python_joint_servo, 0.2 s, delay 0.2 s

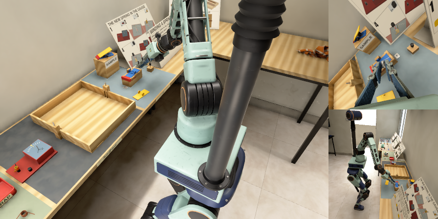R joints 53 38 0 110 87 36 -100, 505 -368 112, 71 2 -71, -34 -87 -36, 15. Torso joints 349. Base. Camera -118 492 732, 36 -65 -67, -87 -48 0
arm.servo_j([0.932, 0.663, -0.002, 1.916, 1.519, 0.620, -1.754])
arm.gripper.move(0.015)
torso.move(0.349)
base.move(0.000, 0.000, 0.000)

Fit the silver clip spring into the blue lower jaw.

arm.servo_j([0.896, 0.671, 0.032, 1.920, 1.569, 0.571, -2.252])
arm.gripper.move(0.010)
